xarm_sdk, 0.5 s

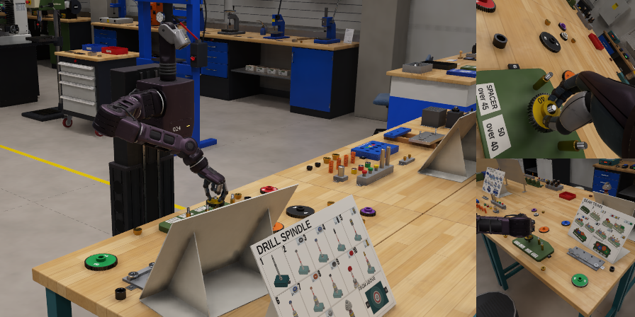R 441 -165 939, 0 0 -100, 82 58 0, 21, tips 12 22 104, 20 56 105, 5 55 105, -8 36 47, -18 35 43. Base. Camera 1747 -1628 1671, -61 74 -29, 77 64 2
arm.set_servo_cartesian([440.6, -165.4, 938.6, -179.8, -0.1, 125.2])
arm.set_gripper_position(219)
arm.move_thumb(12.5, 22.1, 103.8)
arm.move_index(20.4, 56.0, 105.1)
arm.move_middle(5.3, 54.8, 105.0)
arm.move_ring(-8.3, 36.4, 47.0)
arm.move_little(-18.3, 35.4, 43.0)
base.move(0.0, 0.0, 0.0)

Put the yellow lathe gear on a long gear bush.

arm.set_servo_cartesian([440.3, -165.5, 926.4, -179.9, -0.1, 125.2])
arm.set_gripper_position(62)
arm.move_thumb(14.3, 39.3, 98.8)
arm.move_index(18.3, 47.0, 103.4)
arm.move_middle(5.3, 46.0, 102.1)
arm.move_ring(-8.4, 35.8, 46.6)
arm.move_little(-18.0, 35.4, 43.1)
base.move(0.1, -0.1, 0.0)
